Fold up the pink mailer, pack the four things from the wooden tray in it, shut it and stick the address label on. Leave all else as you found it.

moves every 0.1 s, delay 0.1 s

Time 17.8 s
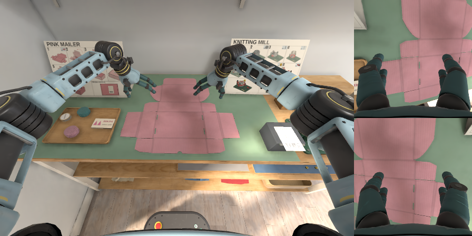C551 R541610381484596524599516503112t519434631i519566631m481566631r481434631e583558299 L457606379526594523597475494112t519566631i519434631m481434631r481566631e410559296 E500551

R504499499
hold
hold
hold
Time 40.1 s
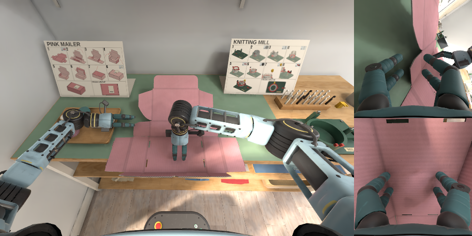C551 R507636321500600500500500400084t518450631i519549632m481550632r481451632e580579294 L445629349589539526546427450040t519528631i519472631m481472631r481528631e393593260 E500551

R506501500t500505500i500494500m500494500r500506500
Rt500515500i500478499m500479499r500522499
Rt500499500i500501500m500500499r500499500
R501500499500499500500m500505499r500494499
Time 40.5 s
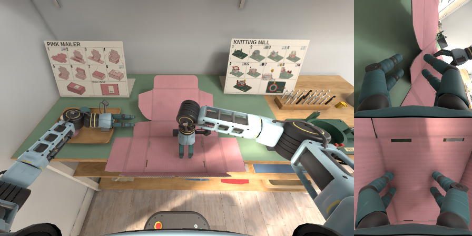C551 R509636321500600500500500400062t518460632i519538632m481539632r481462632e581578294 L445629349589539526546427450040t519528631i519472631m481472631r481528631e393593260 E500551

R501503499
R501506499
R501509499
R501509499r500499500
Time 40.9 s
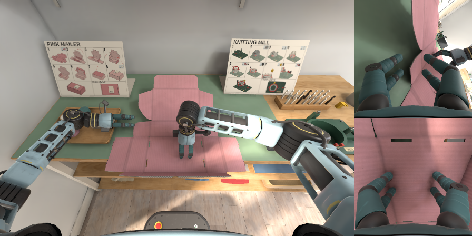C551 R509637321500600500501500400079t518452631i519547631m481547631r481453631e581579294 L445629349589539526547427450040t519528631i519472631m481472631r481528631e393593260 E500551

hold
R501509499
Ri500501500
Rm500501500
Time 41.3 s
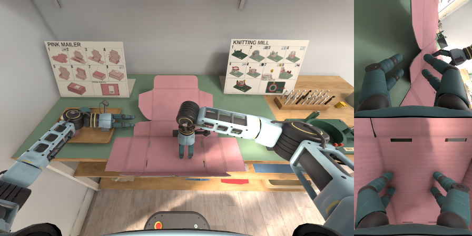C550 R509638322500600500501500400080t518452631i519548631m481548631r481452631e581579295 L445629350589539526547427450040t519528631i519472631m481472631r481528631e393593261 E500551

hold
Rm500501501
L507500499499500500500
L518501497498499500500
Rm500501501r500499500 L524498494499498501500
L520490489503497502500
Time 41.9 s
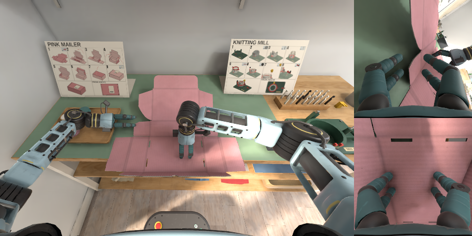C550 R509638322500600500501500400080t519452631i519548631m481548631r481453631e581579295 L448629349588539526547426451040t519528631i519472631m481472631r481528631e394593260 E500551

L514481483507496504500
Rm500501501r500498500 L513474476510495506500
L517472475507495508500
Rt500499500i500500501 L524474479501494508500
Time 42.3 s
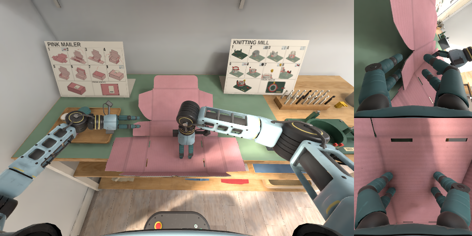C551 R509638322500600500501500400080t519452631i519548631m481548631r481453631e581579295 L453623343584542534554433449040t519528631i519472631m481470631r481528631e386588251 E500551

L529478487496494508500m500502500
Rt500499500m500502501 L533483495492494509500
L536489501491494509500m500503500
L537495506490493510500
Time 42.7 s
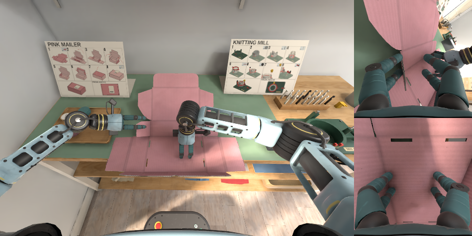C550 R509638322500600500501500400080t519452631i519548631m481548631r481452631e581579295 L463616340576553537565438456040t519528631i519472631m481471631r481528631e384583254 E500551

Ri500501500m500502500 L537501510490493510500m500503500
Rr500498500 L535507513490493511500
L533512515491493511500
L528517515492494511500
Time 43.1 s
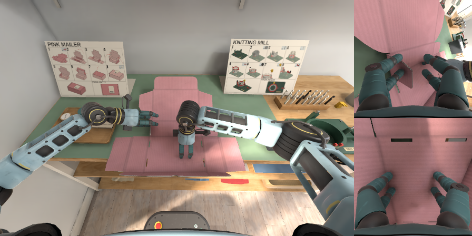C550 R509638322500600500501500400080t519452631i519548631m481548631r481452631e581579295 L475617343566566536575442469040t519528631i519472631m481473631r481528631e392587266 E500551

Rt500498500 L523519514494495510500
Rr500497500 L517520512496495509500
L511517509497496507500m500499500
Rm500503500 L507512506
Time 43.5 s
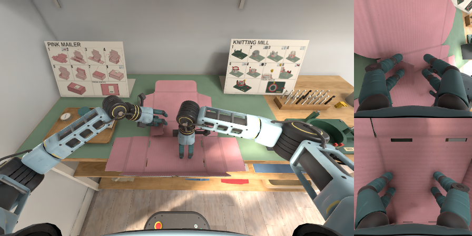C551 R509638322500600500501500400080t519452631i519548631m481548631r481452631e580579295 L482624348556576534583449478040t519528631i519472631m481474631r481528631e400590274 E500551

L498497498499499502500t500495500i500506500m500505500r500495500
L486476487499500501500m500505500
L473463474497501498500t500495500r500495500
Rr500497501 L465464462492502493500t500495500i500506500m500504500r500495500
